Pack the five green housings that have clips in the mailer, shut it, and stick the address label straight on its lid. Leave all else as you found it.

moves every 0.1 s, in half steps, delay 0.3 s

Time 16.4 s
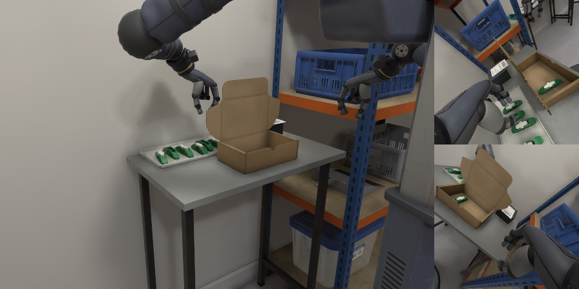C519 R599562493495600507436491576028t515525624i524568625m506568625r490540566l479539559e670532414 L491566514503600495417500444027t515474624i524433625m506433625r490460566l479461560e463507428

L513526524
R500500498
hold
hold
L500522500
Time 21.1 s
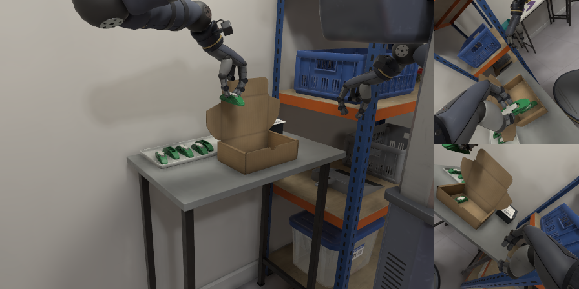C519 R599562493495600507436491576028t515525624i524568625m506568625r490540566l479539559e670532414 L511547482499600501418500442017t515470624i524438625m506439625r490457556l478458551e452494401

L539552531
L520528516
L505510505502500500500
hold
L498498498
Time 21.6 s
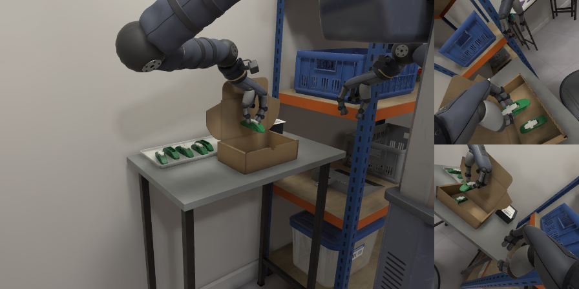C519 R599562494495600507436491576028t515525624i524568625m506568625r490540566l479539559e670532414 L527569495498600502418499442017t515470624i524438625m506439625r490457556l478458551e463512416

hold
hold
L500524500
L500552498
L500576498
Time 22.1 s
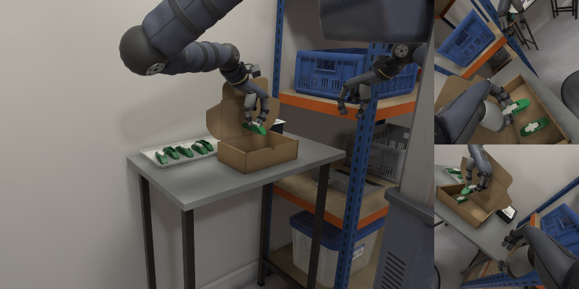C519 R599562493495600507436491576028t515525624i524568625m506568625r490540566l479539559e670532414 L527570495498600503418500442017t515470624i524438625m506439625r490457556l478458551e464513417

L500584500
L502576500
L500556500
L495538497
L491524494
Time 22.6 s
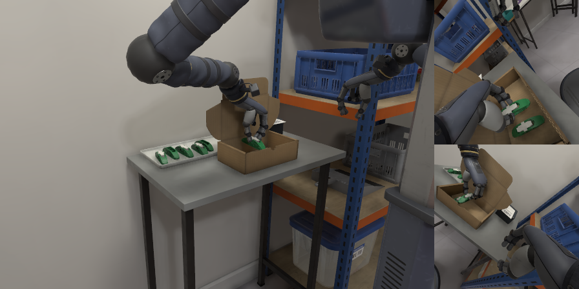C519 R599562493495600507436491576028t515525624i524568625m506568625r490540566l479539559e670532414 L527584495498600502418500442017t515470624i524438625m506439625r490457556l478458551e468518416

L485512489
L481504487
L488500492
hold
hold
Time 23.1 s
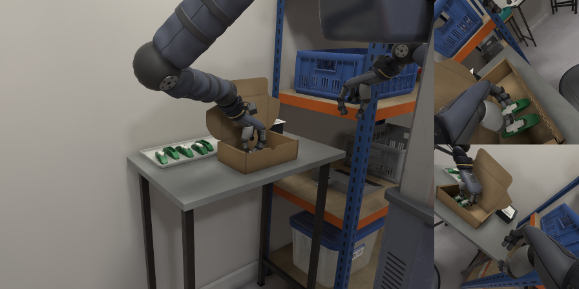C519 R599562494495600507436491576028t515525624i524568625m506568625r490540566l479539559e670532414 L526594494498600502418500442017t515470624i524438625m506439625r490457556l478458551e470520415

hold
Lt500494499i499503499m500503499
Lt501500500i500500501m500501500
Lt500501500i500498500m500498500
Lt500503500i500497500m500497500
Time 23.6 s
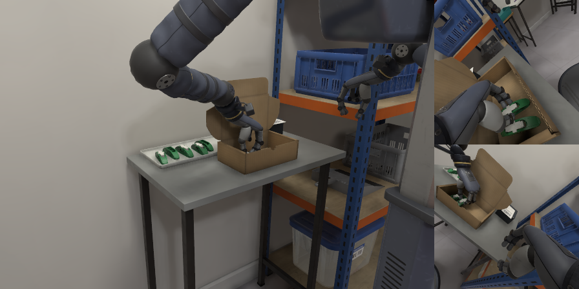C519 R599562494495600507436491576028t515525624i524568625m506568625r490540566l479539559e670532414 L524594493498600502418500442017t515470624i524438625m506439625r490457556l478458551e469520414

Lt500503500i500496500m500496500
Li500497500m500497500
Lt500501500i500497500m500497500r500501501l500501501
Lr500501502
L500482500r500502503l501502502
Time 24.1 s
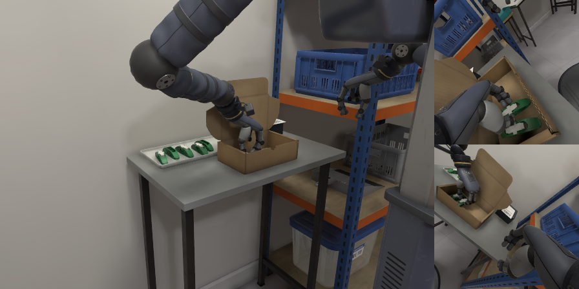C519 R599562494495600507436491576028t515525624i524568625m506568625r490540566l479539559e670532414 L524594493498600503418500442024t515474624i524435626m506435625r490457556l478458551e469520414

L500450500r500501506l501503503
L490418492r500501505l501501505
L474398475
L459394457498500498500r500500502l500500503
L446398444r500500502
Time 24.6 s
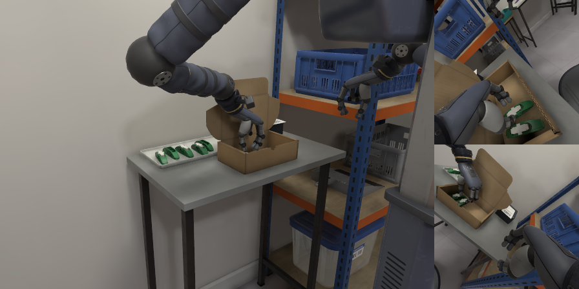C519 R599562494495600507436491576028t515525624i524568625m506568625r490540566l479539559e670532414 L524587493498600503418500442027t515474624i524432625m506433625r490459561l479461554e467518414

L435404442r500500502l500500502
L426406448496502499500r500500502
L417414472495502497500l500500502
L403426505497504496500
L396446539498506498500
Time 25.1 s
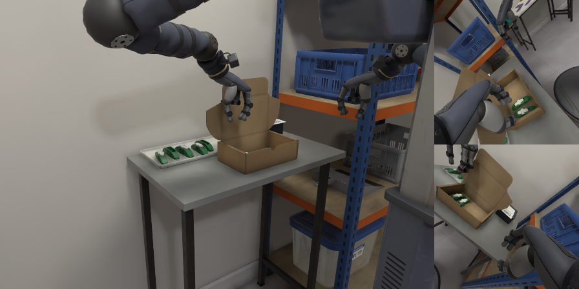C519 R599562493495600507436491576028t515525624i524568625m506568625r490540566l479539559e670532414 L511560480498600502418500442027t515474624i524432625m506433625r490459564l479461558e455500401

L397468566498506500500
L413502583500506500500
L437542590500506500500e517550582
L468576586e526556589
L497600576e535560581
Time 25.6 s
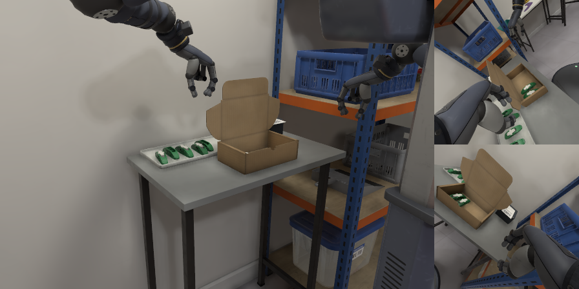C519 R599562493495600507436491576028t515525624i524568625m506568625r490540566l479539559e670532414 L485545486500600500416500446027t515474624i524432625m506433625r490459565l478461560e450488397

L515612566
L522614561500500502500
L522602551
L518578539
L511550524
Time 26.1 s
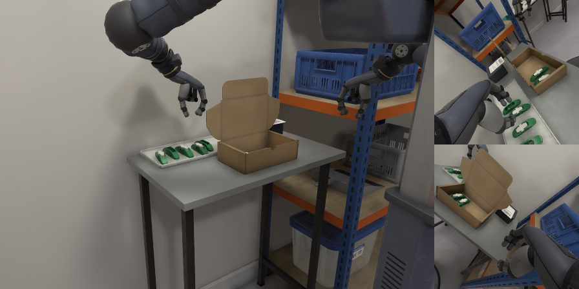C519 R599562494495600507436491576028t515525624i524568625m506568625r490540566l479539559e670532414 L480568507501600500415501448027t515474624i524432625m506433625r490459565l478461560e457503419

L504522511
hold
hold
hold
L502520498
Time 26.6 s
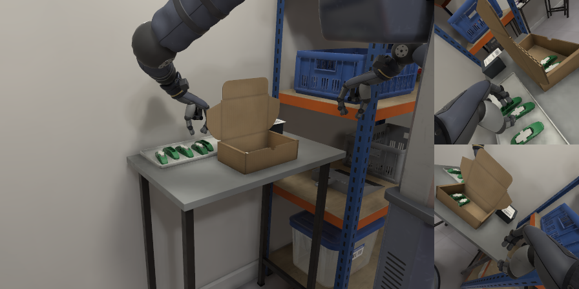C519 R599562494495600507436491576028t515525624i524568625m506568625r490540566l479539559e670532414 L483582515500600500414500448027t515474624i524432625m506433625r490459565l478461560e466511430

L503540495500498500500
L503546495
L500538498
L500532500
L500526500
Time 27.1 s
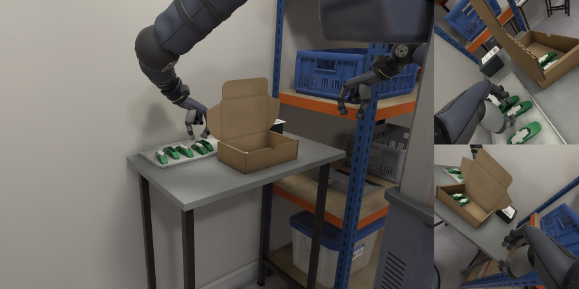C519 R599562494495600507436491576028t515525624i524568625m506568625r490540566l479539559e670532414 L483588514500600500415500447027t515474624i524432625m506433625r490459565l478461560e468513431

L502514500
hold
hold
hold
Lt500495500i500505500m500505500
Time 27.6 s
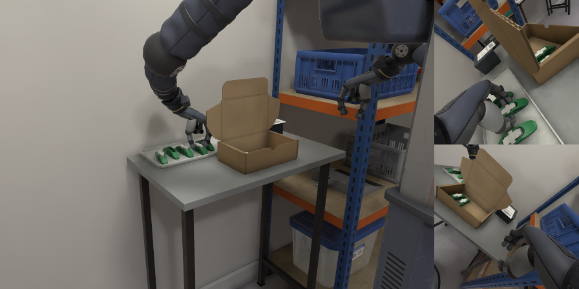C519 R599562494495600507436491576028t515525624i524568625m506568625r490540566l479539559e670532414 L483594514500600500415500447027t515474624i524432625m506433625r490459565l478461560e471516433

hold
Lt500495500i500505500m500505500
Lt500496500i500506500m500505500
Lt500498499i500502499m500501499
Lt500494498i499503499m500503498r500500499l501500499
Lt501489496i499504498m500504497r500500497l501500497
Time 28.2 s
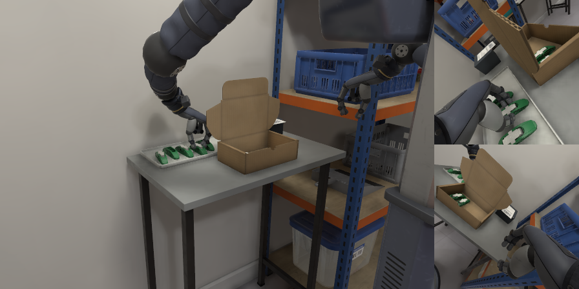C519 R599562494495600507436491576028t515525624i524568625m506568625r490540566l479539559e670532414 L483594514500600500415500447019t515471625i524436626m506437626r490459565l478461560e471516433

Lt501488496
L500488500t501489497i499505498m500505498r500500497
L500464500r500500497l501499497
L494434491e462470475
L485412478r500500497e451458459
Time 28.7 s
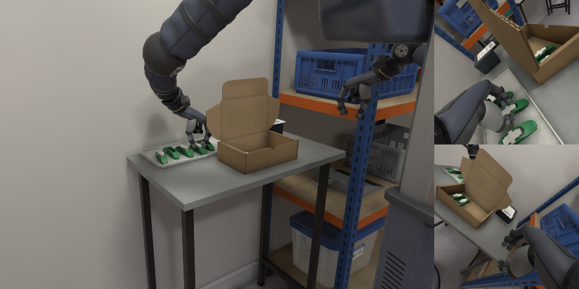C519 R599562494495600507436491576028t515525624i524568625m506568625r490540566l479539559e670532414 L483594514500600500415500447017t515469624i524438625m506438625r490459563l479461557e471516432

L477400466500498500500r500500497l500500498e447452447
L471392459e450448443
L470388453r500499497l500500498e454444442
L474388452e460442443
L491394445
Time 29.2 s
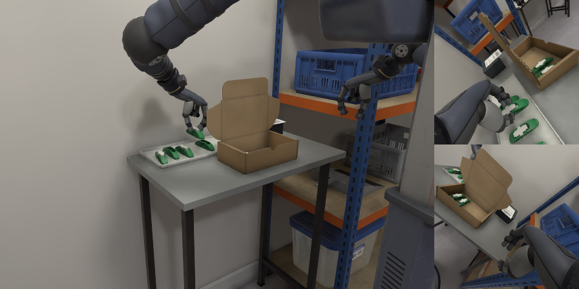C519 R599562494495600507436491576028t515525624i524568625m506568625r490540566l479539559e670532414 L481576510500600500415500447017t515469624i523438625m507438625r490459559l479460554e462508424

L515404434r499499499l500499499
L547426427498498498500
L577452425498496498500
L596480432500494500500
L609500441r500499499l500499499
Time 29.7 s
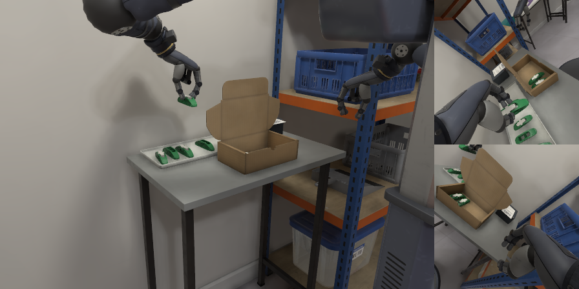C519 R599562494495600507436491576028t515525624i524568625m506568625r490540566l479539559e670532414 L477547495499600500415500447017t515469624i523438625m507438625r490458557l479460552e452492407

L611520463500496498500
L609544492
L598562523502498500500
L587574546e535582571
L577578558502500502500
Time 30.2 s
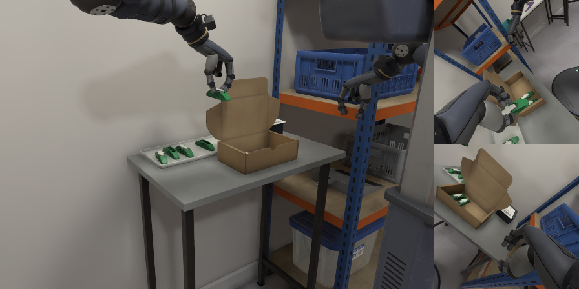C519 R599562493495600507436491576028t515525624i524568625m506568625r490540566l479539559e670532414 L503543479499600500418499443017t515469624i523438625m507438625r490457556l478458551e450487396

L571576561
L561566551502500502500
L546552538504500501500
L529532523
L512514510
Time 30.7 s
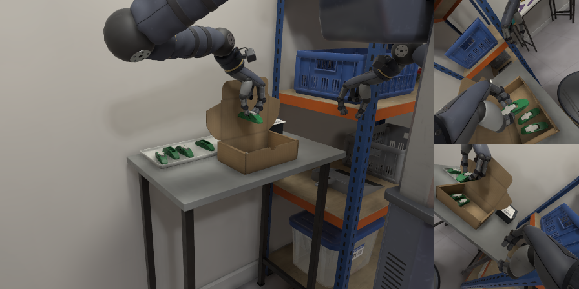C519 R599562494495600507436491576028t515525624i524568625m506568625r490540566l479539559e670532414 L526562491499600501418500442017t515469624i523438625m507438625r490457555l478458550e460508414

hold
hold
hold
hold
L500524500
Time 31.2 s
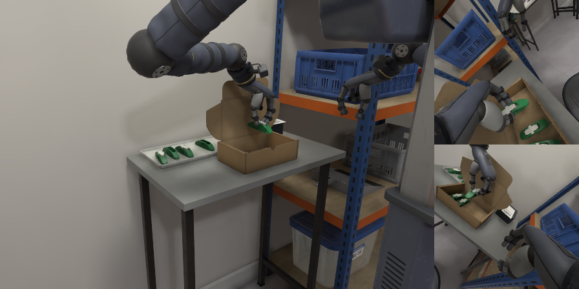C519 R599562493495600507436491576028t515525624i524568625m506568625r490540566l479539559e670532414 L533570497498600503418500442017t515469624i523438625m507438625r490457555l478458550e466515420

L500552500
L500576500
L500584500
L500576498
L498556498
L495536497
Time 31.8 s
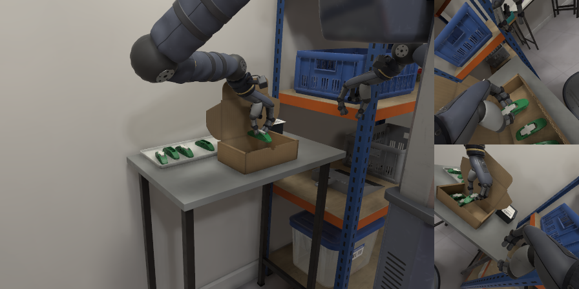C519 R599562493495600507436491576028t515525624i524568625m506568625r490540566l479539559e670532414 L532579497498600503418500442017t515469624i523438625m507438625r490457555l478458550e468518420

L491524494
L485514489
L484504489
L488500492
hold
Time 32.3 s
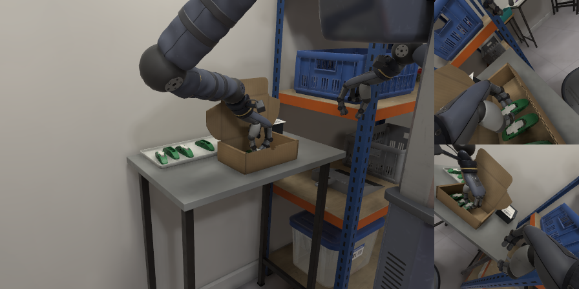C519 R599562494495600507436491576028t515525624i524568625m506568625r490540566l479539559e670532414 L531594497498600503418500443017t515469624i523438625m507438625r490457555l478458550e472522419

hold
hold
Lt500495499i500503500m500503500
Lt500499500i500501500m500501500
Lt500501500i500498500m500498500
Lt500503500i500497500m500497500
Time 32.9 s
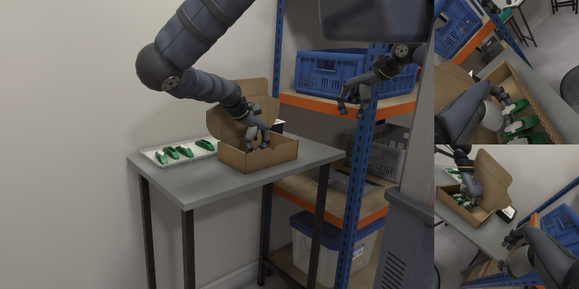C519 R599562494495600507436491576028t515525624i524568625m506568625r490540566l479539559e670532414 L529594495498600503418500442017t515469624i523438625m507438625r490457555l478458550e471521417

Li500497500
Lm500498500
Li500499500m500498500r500502502l500501502
Lt500501500i500499500r500501504l500502503
L500482500i500499500m500498500l501503504
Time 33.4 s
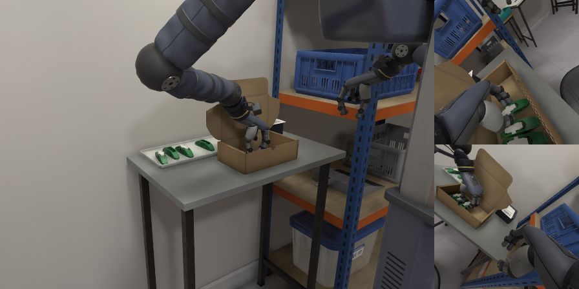C519 R599562494495600507436491576028t515525624i524568625m506568625r490540566l479539559e670532414 L529594495498600503418500442022t515472624i524435625m507435625r490457555l478458550e471521417

L500452500i500499500r500501506l501501505
L488428490i500499500r500501505
L467418468498500500500r500500504l500500502
L442424446r500500502l500500502
L425440431498500498500r500500502
